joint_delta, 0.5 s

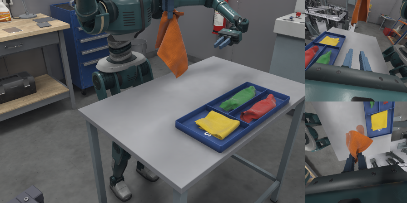R joints 130 27 -100 85 -56 101 -32, 440 -116 432, 0 0 -100, 100 -1 0, 12. L joints 87 72 -105 92 -13 65 -103, 440 240 227, 1 -95 -30, -100 -1 -2, 21. Torso joints 467. Base. Camera 1197 -885 665, -65 58 -49, 68 74 -2

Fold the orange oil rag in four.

R514411527417527527524496 L492498509539509462506500 B500500500
